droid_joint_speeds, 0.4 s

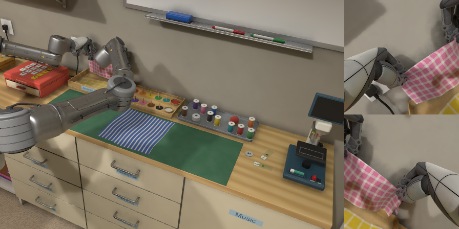R joints 76 33 -56 62 -152 45 -127, 911 -71 141, 53 6 -85, 84 8 53, 0, tips 18 48 132, 26 60 137, 6 57 135, -11 51 132. L joints 83 41 -92 73 16 -38 95, 912 110 142, 53 -6 -85, -84 10 -53, 0, tips 18 -48 133, 25 -59 136, 7 -58 135, -11 -51 132. Torso joints 607. Base. Camera -371 -855 851, 77 29 -56, 40 -92 7

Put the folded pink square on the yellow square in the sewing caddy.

[-0.07, 0.03, -0.05, 0.13, 0.02, 0.09, 0.04, 1.00, 0.000, 0.000, 0.000, 0.000, 0.000, 0.000, 0.000, 0.000, 0.000, 0.000, 0.000, 0.000, -0.06, 0.04, -0.02, 0.15, 0.04, -0.08, -0.01, 1.00, 0.000, 0.000, 0.000, 0.000, 0.000, 0.000, 0.000, 0.000, 0.000, 0.000, 0.000, 0.000, -0.005, 0.000, 0.000, 0.000]
